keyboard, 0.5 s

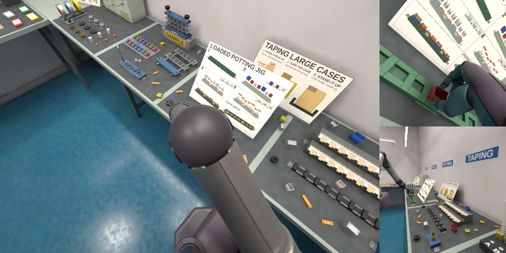R 66 688 443, 18 98 0, 67 -12 73, 9, tips 15 29 125, 16 63 126, 6 44 69, -10 41 61, -22 40 55. Base. Head 43 59. Camera 739, 0 86 51, 100 0 0

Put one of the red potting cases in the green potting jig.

> d6 f7 s1 i1 j8 x9
